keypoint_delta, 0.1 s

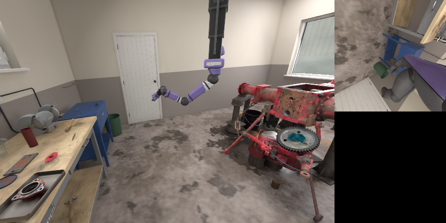R -173 454 1623, -14 42 90, -80 48 -35, 44, tips 15 18 122, 23 77 123, 6 77 123, -8 31 78, -18 32 70. Base. Camera 1474, -2 36 93, 100 5 0

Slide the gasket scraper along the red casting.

R501500499503498503496502500t500500499i500500499m500499500r500500500l500500500 B537453445
